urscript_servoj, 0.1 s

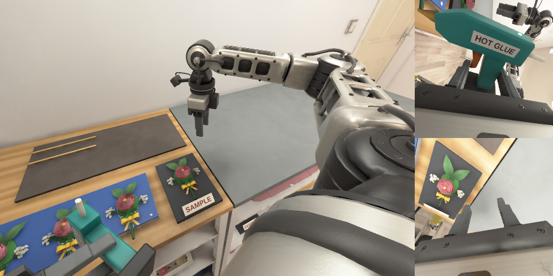R joints 84 72 -80 104 -90 95 2, 417 -362 1002, 0 1 -100, 49 -87 -1, 52. L joints -3 19 -18 135 83 -70 -138, 267 -18 1019, 0 -98 -18, 0 -18 98, 53. Torso joints 441. Base. Head -46 40. Camera 100 -61 1323, 54 -55 -64, -71 -70 0
servoj([1.4714, 1.2503, -1.3973, 1.8090, -1.5746, 1.6519, 0.0409]) # right
rq_move(134) # right
servoj([-0.0567, 0.3395, -0.3215, 2.3645, 1.4467, -1.2230, -2.4047]) # left
rq_move(132) # left
set_torso([0.441])
set_base([0.000, 0.000, 0.0000])
set_head([-0.7958, 0.6996])

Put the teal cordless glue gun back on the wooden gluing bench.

servoj([1.4728, 1.2513, -1.3964, 1.8103, -1.5740, 1.6540, 0.0410]) # right
servoj([-0.0583, 0.3401, -0.3199, 2.3665, 1.4481, -1.2218, -2.4057]) # left
rq_move(133) # left
set_base([0.000, 0.000, -0.1232])
